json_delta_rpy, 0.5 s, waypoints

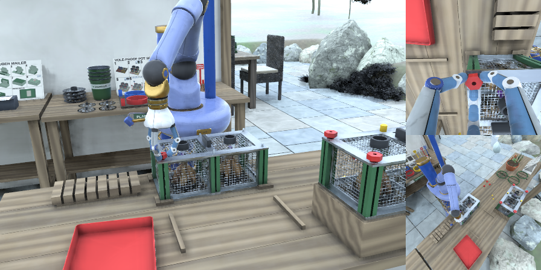R 492 -172 166, 0 1 -100, -86 52 1, 28, tips 0 -21 146, 20 11 146, -18 11 146. Base. Camera 1536 -316 584, -91 24 -33, 27 96 -3

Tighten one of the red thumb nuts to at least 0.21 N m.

{"arm": {"position": {"x": -1.0, "y": -0.6, "z": -0.5}, "rotation": {"roll": 0.0, "pitch": 0.1, "yaw": 0.2}, "grip": 0.33, "thumb": {"thumb_x": 0.0, "thumb_y": -10.2, "thumb_z": 0.1}, "index": {"index_x": 7.0, "index_y": 5.2, "index_z": -0.2}, "middle": {"middle_x": -8.6, "middle_y": 4.1, "middle_z": -0.1}}, "base": {"forward": 0.0, "left": -0.3, "turn_left": 0.0}}
